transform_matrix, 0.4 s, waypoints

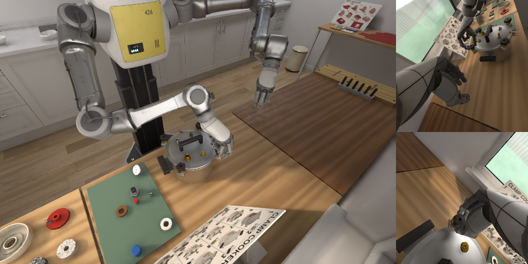R 659 6 160, -1 1 -100, 97 23 -1, 25, tips 15 29 134, 26 72 135, 6 70 134, -11 44 68. L 602 271 232, 0 0 -100, -57 82 0, 32, tips 15 -27 135, 26 -74 136, 7 -75 136, -11 -43 71. Base. Camera 956 -342 703, -55 44 -71, 61 79 2
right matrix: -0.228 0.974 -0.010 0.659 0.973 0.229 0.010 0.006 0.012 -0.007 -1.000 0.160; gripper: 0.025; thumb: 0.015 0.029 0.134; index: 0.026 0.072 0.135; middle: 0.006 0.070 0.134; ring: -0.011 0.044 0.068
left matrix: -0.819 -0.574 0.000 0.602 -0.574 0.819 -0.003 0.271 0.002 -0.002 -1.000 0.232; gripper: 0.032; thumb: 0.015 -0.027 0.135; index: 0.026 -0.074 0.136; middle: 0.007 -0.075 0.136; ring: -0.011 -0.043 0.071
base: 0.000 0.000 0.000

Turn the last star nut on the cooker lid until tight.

right matrix: 0.500 0.866 -0.004 0.659 0.866 -0.500 0.006 0.008 0.003 -0.007 -1.000 0.160; gripper: 0.011; thumb: 0.015 0.037 0.132; index: 0.025 0.067 0.134; middle: 0.006 0.067 0.133; ring: -0.011 0.044 0.065
left matrix: -0.819 -0.574 -0.001 0.603 -0.574 0.819 -0.003 0.272 0.002 -0.003 -1.000 0.232; thumb: 0.014 -0.027 0.134; middle: 0.007 -0.075 0.135
